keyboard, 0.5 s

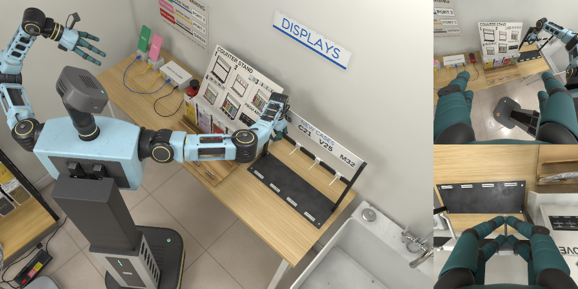R 275 1309 940, 8 100 -5, -68 10 72, 1, tips 19 -9 131, 19 8 131, -19 9 131, -19 -8 131. L -433 899 1027, 72 67 15, 40 -23 -89, 112, tips 19 66 131, 19 -66 131, -19 -66 131, -19 66 131. Base. Camera 1587, 1 83 56, 100 -1 0

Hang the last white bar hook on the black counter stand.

R> f1 i1 j1 x1 thumb 0 -1 0 index 0 3 1 middle 0 3 1 ring 0 -3 1
